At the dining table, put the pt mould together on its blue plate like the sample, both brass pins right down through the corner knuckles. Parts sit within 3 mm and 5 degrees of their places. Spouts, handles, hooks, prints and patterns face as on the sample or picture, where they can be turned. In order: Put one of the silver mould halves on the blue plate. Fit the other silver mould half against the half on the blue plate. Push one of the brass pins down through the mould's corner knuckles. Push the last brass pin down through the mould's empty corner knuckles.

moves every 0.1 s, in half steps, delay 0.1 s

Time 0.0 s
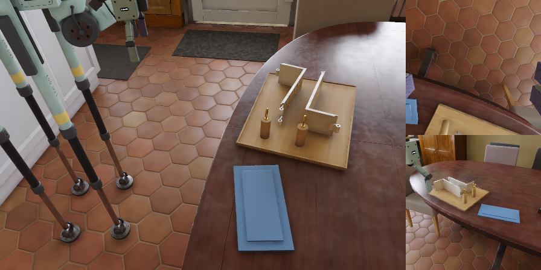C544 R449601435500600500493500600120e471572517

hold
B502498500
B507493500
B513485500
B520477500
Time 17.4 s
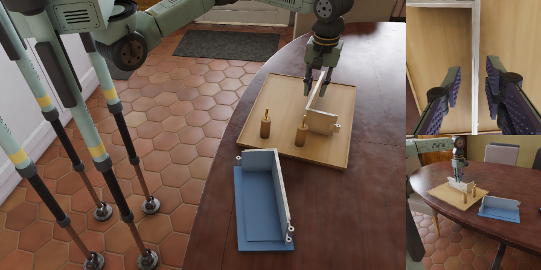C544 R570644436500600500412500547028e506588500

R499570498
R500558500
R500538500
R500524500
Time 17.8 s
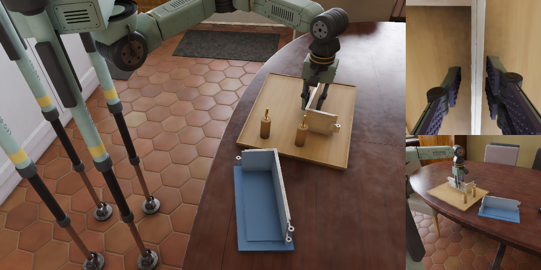C544 R570656436500600500411500547028e507594501

R500510500
R500504500
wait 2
R500500500500500500472
hold
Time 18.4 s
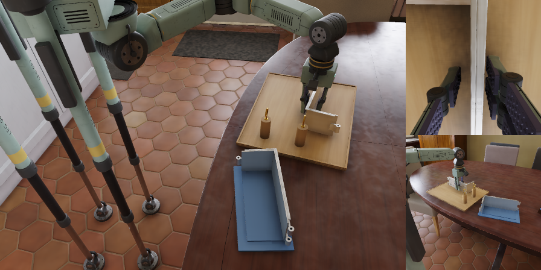C544 R570659436500600500411500547028e507596501

hold
hold
hold
hold
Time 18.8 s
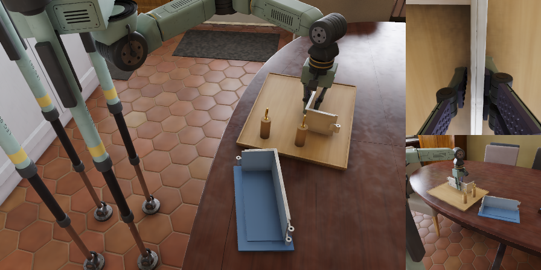C544 R570659436500600500411500547010e507596501

hold
hold
hold
hold
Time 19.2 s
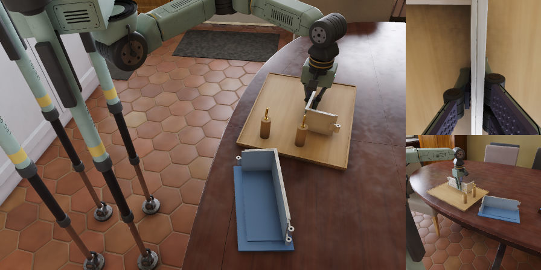C544 R570659436500600500412500547003e507596501

hold
hold
R500482500
R499462498
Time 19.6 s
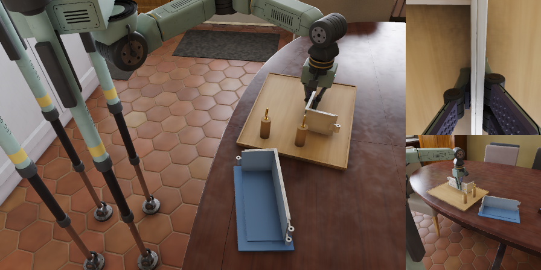C544 R570659436500600500412500547003e507596501

R498432494
R495410491
R489394483500498500500
R481392474500496500500
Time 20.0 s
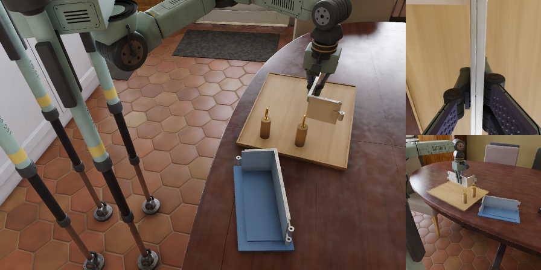C544 R569644435500600500411500546003e507590501

R470400458500494500500e501452476
R458416441500492500500e506458469
R447444424500488500500e509468467
R439468415500486500500
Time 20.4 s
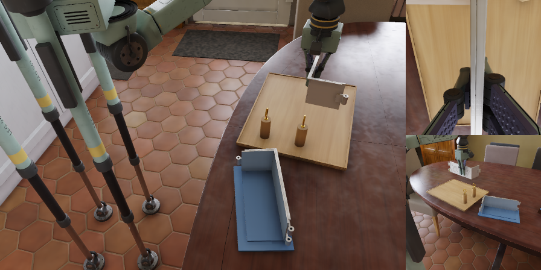C544 R562625425501600500409501542003e507580496

R435488406500486500500
R436498408500488500500
R432500403500486500500
R430502404498486501500
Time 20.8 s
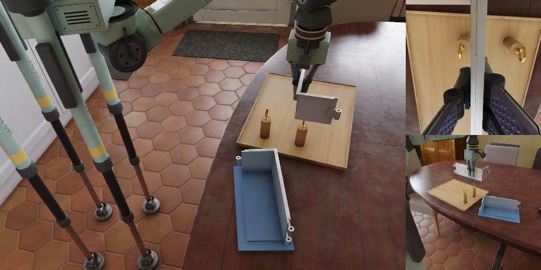C544 R549623406501600501405501532003e510575488

R435502406498486501500
R436504408498486501500
R435504406500486500500e528510430
R435506406499486498500e526516426
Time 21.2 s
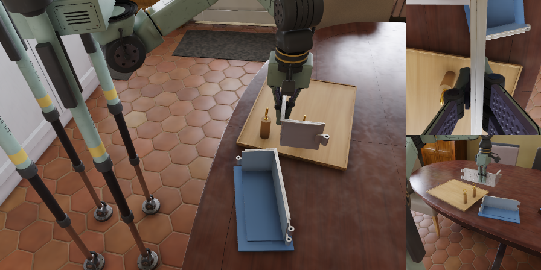C544 R535624386500600501402500522003e513571475

R435508406499488498500e518506422
R432510406500486500500e510492416
R433512407498486501500e508498415
R433518407498486501500e514524410
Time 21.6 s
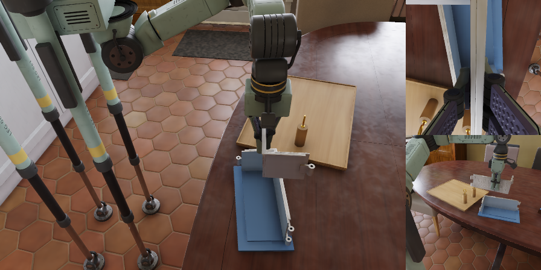C544 R521625366501600501401501512003e518572458

R440528412499488498500e511532413
R448534426499490498500
R463536450
R481528474498496501500
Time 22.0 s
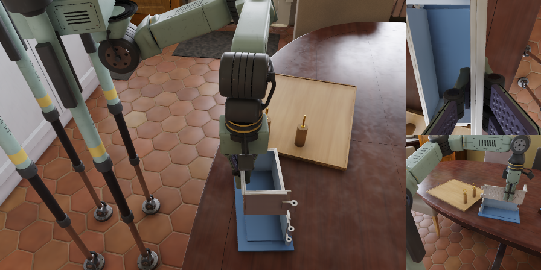C544 R508632349501600501400501504003e519577439

R495516491
hold
hold
hold
hold
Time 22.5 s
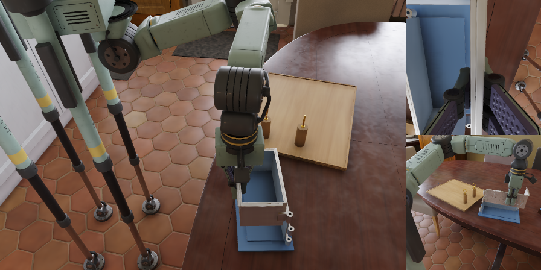C544 R507635347500600500400500502003e520578436

R501512502
R500528503
R500550503
R501564502
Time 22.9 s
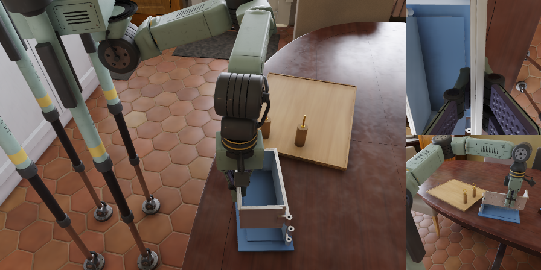C544 R507639347500600501400500503003e520580436

R501570502
R500564500
R498554501
R498544501
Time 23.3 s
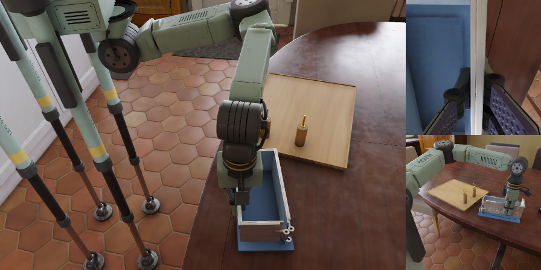C544 R507654347500600501400500502003e522586436

R503530503
R507520505
R511510509
R513502513
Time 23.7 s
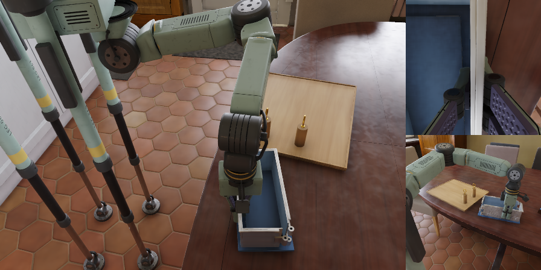C544 R508660348500600501400500503003e523590436

R513500513
R511500509
R507500505
hold
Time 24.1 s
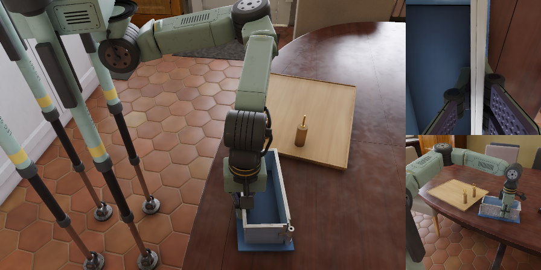C544 R511660350500600500400500503003e523590439

hold
hold
R500502500502500499522
hold
hold
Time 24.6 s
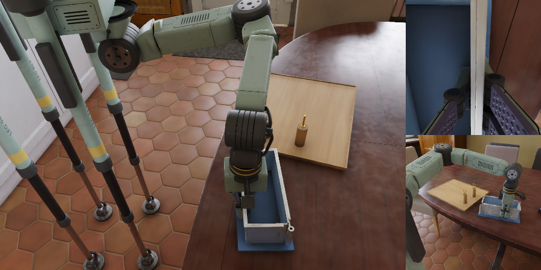C544 R511660350500600501400500503005e523590439

hold
hold
hold
R500492500
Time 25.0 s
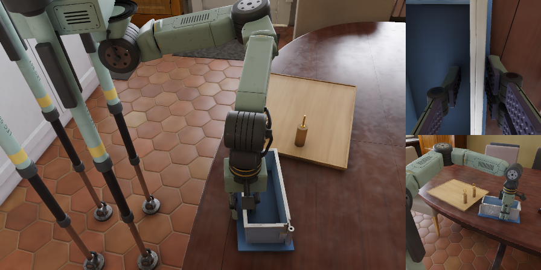C544 R511660350501600501400501503028e523590439

R500478500
R500456500
R500428500
R500414500
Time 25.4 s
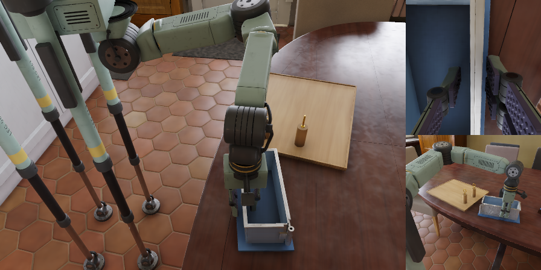C544 R511656350501600501400501503028e522587439

R501416502
R506438516500502500500
R513458541500506500500
R522476570500512500500
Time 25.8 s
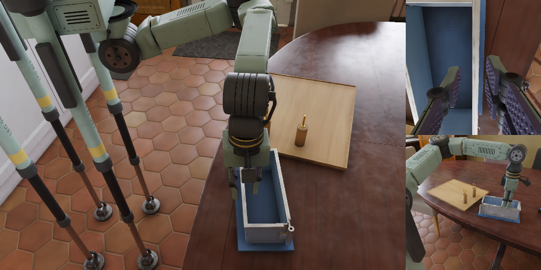C544 R511639351501600501400501503028e521580441

R530484589500514500500
R534490600500516500500
R535494607501518502500
R536496608501518502500
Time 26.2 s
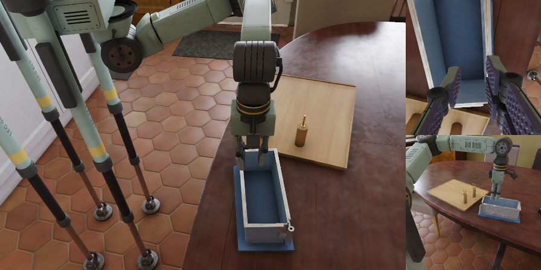C544 R516635366501600500401501511028e520579459

R535498604501518502500
R535498604500518500500e474524597
R535500604500516500500
R535500601500516500500
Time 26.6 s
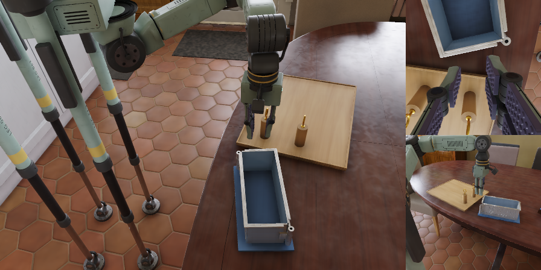C544 R524634391501600499403501526028e515582481

R534500597503516500500
R526500578503514500500
R516500554
R509500529500504500500
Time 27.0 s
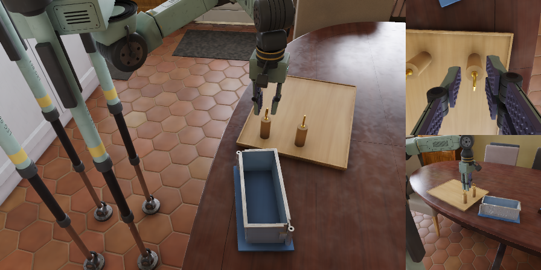C544 R531634411501600499407501536028e508587498

hold
hold
R502500499
hold
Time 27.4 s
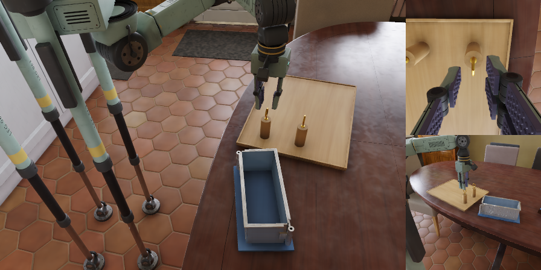C544 R532634415501600499408501538028e506587501

R500504500
R499514498503502500500
R499526498
R500534500501502502500
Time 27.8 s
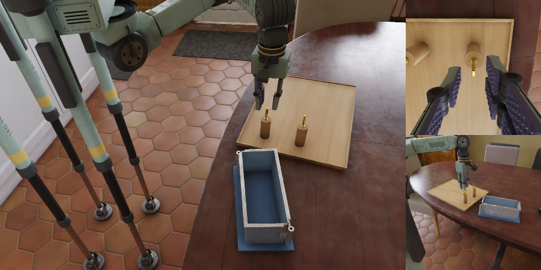C544 R532635415501600500408501539028e506588500

R500532500
R500524500
R500514500
hold
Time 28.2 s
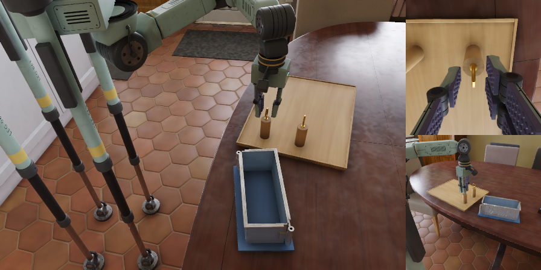C544 R532642414500600501408500539028e507591500

hold
hold
R500500500500500500472
hold
hold
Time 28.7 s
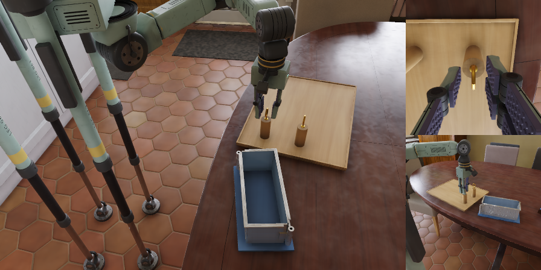C544 R532642415500600501408500539027e507591501

hold
hold
hold
hold
